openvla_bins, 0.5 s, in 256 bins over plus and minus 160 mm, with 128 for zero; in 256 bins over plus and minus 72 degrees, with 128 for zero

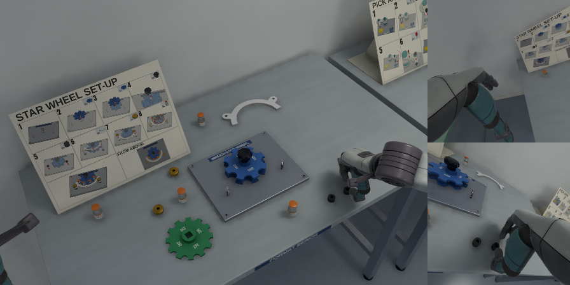R 375 122 1133, 6 69 72, -18 -70 69, 15, tips 24 33 133, 26 83 135, 9 54 93. L -369 224 689, 5 69 72, 75 45 -48, 119, tips 22 14 152, 30 -130 154, 6 -130 154. Camera 946, -6 -69 -72

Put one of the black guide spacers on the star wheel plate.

127 137 138 128 128 128 15 128 132 128 128 123 128 128 128 128 128 128 128 128 128 128 255 128 128 128 128 128 128 128 128 128
